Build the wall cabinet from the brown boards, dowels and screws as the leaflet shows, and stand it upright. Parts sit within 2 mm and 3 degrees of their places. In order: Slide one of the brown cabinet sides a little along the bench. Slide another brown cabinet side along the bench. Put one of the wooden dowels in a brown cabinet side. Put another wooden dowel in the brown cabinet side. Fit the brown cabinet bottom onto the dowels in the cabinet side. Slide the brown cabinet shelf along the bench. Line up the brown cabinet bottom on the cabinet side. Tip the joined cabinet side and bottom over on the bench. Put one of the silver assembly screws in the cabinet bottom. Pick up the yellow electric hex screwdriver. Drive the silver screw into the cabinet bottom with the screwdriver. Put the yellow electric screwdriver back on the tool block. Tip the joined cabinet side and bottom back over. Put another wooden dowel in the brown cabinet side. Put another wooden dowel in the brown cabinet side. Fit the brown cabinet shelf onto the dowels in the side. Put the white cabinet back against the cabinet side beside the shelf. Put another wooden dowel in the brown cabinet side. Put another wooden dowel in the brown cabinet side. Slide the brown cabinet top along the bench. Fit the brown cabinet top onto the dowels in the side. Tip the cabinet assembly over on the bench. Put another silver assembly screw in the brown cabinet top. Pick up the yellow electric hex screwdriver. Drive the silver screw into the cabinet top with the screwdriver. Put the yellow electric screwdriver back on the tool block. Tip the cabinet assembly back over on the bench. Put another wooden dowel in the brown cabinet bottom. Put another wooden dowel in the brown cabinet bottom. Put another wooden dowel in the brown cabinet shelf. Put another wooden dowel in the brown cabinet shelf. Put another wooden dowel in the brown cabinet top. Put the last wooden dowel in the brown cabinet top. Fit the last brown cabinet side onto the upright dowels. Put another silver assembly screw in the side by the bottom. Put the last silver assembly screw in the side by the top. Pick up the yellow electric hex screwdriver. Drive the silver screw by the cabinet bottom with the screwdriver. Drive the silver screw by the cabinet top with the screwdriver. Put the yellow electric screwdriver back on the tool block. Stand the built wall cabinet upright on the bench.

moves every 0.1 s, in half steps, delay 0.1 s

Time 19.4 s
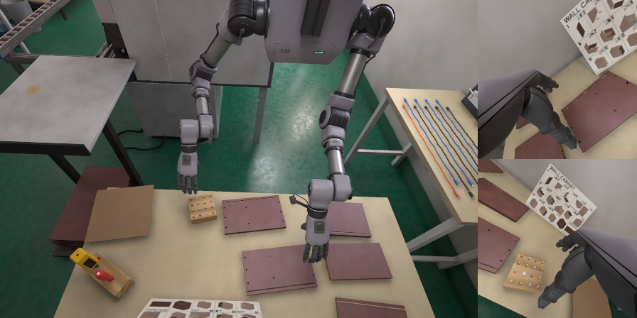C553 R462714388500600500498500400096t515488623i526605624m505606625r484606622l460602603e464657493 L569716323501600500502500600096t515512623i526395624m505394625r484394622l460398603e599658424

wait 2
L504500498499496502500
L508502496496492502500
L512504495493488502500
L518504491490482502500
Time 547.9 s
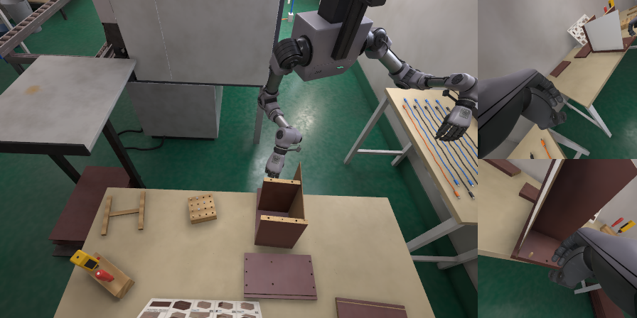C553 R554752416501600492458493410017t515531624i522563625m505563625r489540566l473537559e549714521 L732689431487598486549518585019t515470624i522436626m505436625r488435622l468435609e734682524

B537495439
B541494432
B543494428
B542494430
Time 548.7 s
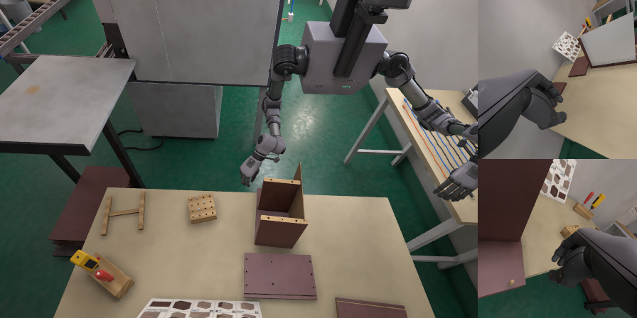C553 R519752409498600492427493432017t515531624i522563625m505563625r489540566l473537559e554714510 L691689358483598492577518561019t515470624i522436626m505436625r488435622l468435609e727682444

B511499482
B505500491
B507503486
B516507472
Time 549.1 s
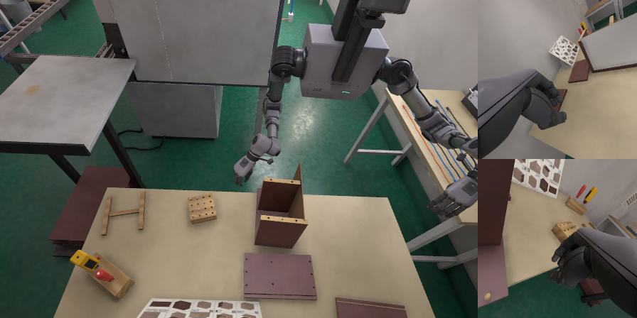C553 R515752411497600493424493436017t515531624i522563625m505563625r489540566l473537559e555714508 L683689350482598493580518557019t515470624i522436626m505436625r488435622l468435609e725682435

B526510456
B534512442
B539513434
B542513430
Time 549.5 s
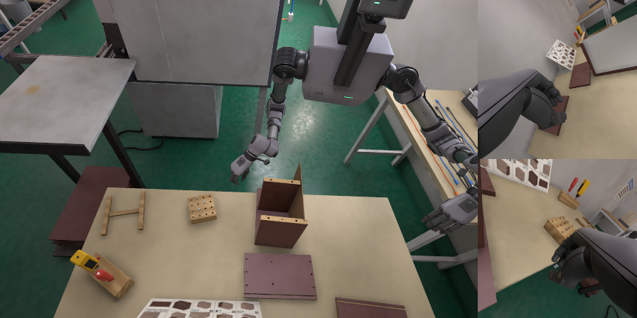C553 R508752412496600493415493447017t515531624i522563625m505563625r489540566l473537559e563714503 L666689328481598496588518545019t515470624i522436626m505436625r488435622l468435609e718682403

B542514429
B541513430
B537512436
R499500502502500501500 B531510447
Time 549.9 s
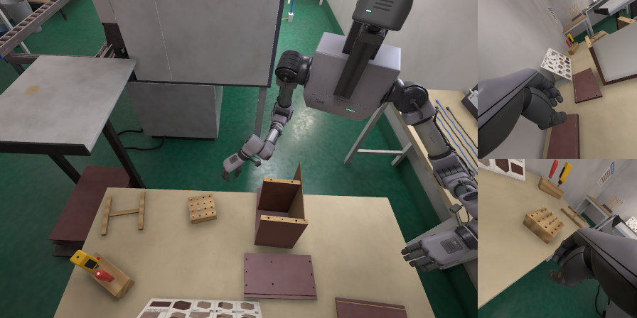C553 R498752416495600494406493466017t515531624i522563625m505563625r489540566l473537559e570714494 L635689301481598500595518525019t515470624i522436626m505436625r488435622l468435609e702682364

B523508460
B514506475
hold
hold
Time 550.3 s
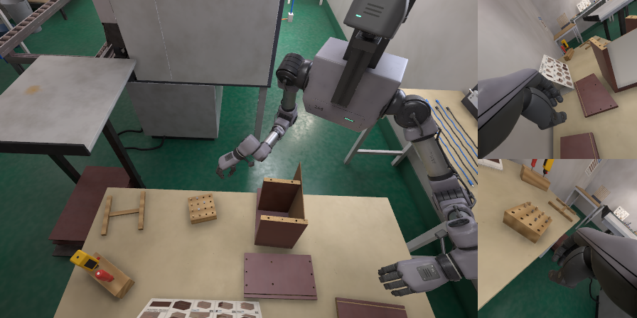C553 R493752419494600495403493476017t515531624i522563625m505563625r489540566l473537559e573714489 L617689290481598502597518515019t515470624i522436626m505436625r488435622l468435609e694682350

hold
hold
hold
hold
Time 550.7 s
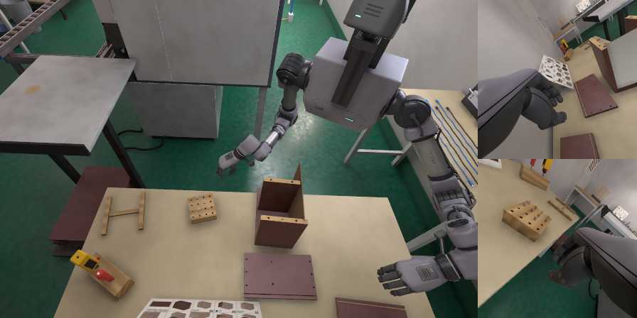C553 R494752419494600495403493476017t515531624i522563625m505563625r489540566l473537559e573714490 L618689291481598502597519516019t515470624i522436626m505436625r488435622l468435609e694682351

hold
hold
hold
R500506500 L500506500
R500518500e500518500 L500518500e500518500
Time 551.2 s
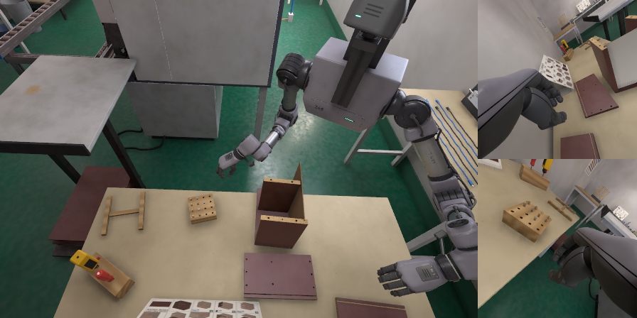C553 R494752419494600495403493476017t515531624i522563625m505563625r489540566l473537559e573714490 L618689291481598502597519516019t515470624i522436626m505436625r488435622l468435609e694682351

R500534500e500536500 L500536500e500536500
R500548500e500544500 L500548500e500546500
R500552500e502542501 L500552500e500546503
R500548500e500542503 L500546500e500544503
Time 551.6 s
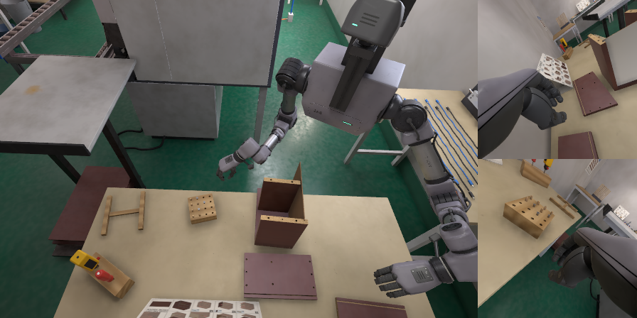C553 R494761419494600495403493476017t515531624i522563625m505563625r489540566l473537559e573723490 L618698291481598502597519516019t515470624i522436626m505436625r488435622l468435609e694691351

R500540500e500540500 L500540500e500540500
R500532500e500542500 L500530500e500536497
Re500530500 L500514500e500524494
hold
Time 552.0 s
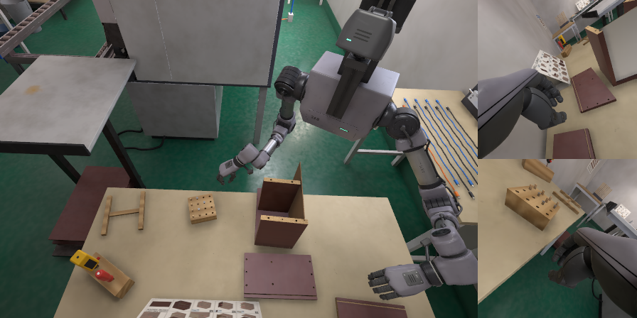C553 R494769419494600495403493476017t515531624i522563625m505563625r489540566l473537559e573731490 L618706291481598502597519516019t515470624i522436626m505436625r488435622l468435609e694698350

hold
R500502500 L500502500
hold
L500502500t500501500i500499500m500499500r500499500l500499500
